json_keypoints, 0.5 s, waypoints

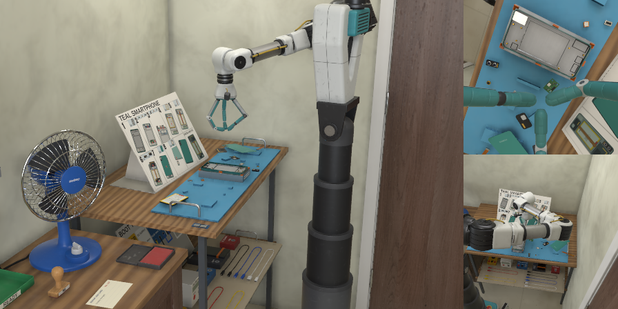R 503 -246 148, -2 0 -100, 100 5 -2, 13, tips 0 -13 167, 11 7 168, -11 7 168. Base. Camera -507 1681 809, 43 -84 -32, -89 -46 1
{"arm": {"points": [504.5, -245.4, 268.3, 486.4, -246.5, 148.5, 519.0, -245.0, 148.0], "thumb": [0.0, -12.5, 167.1], "index": [11.0, 6.6, 167.5], "middle": [-11.0, 6.6, 167.5]}, "base": [0.0, 0.0, 0.000]}

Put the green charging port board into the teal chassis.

{"arm": {"points": [537.7, -267.6, 123.6, 523.1, -256.1, 3.9, 550.6, -273.7, 3.4], "thumb": [0.0, -12.6, 167.2], "index": [11.0, 6.4, 167.0], "middle": [-11.0, 6.3, 167.0]}, "base": [0.0, -0.1, 0.000]}
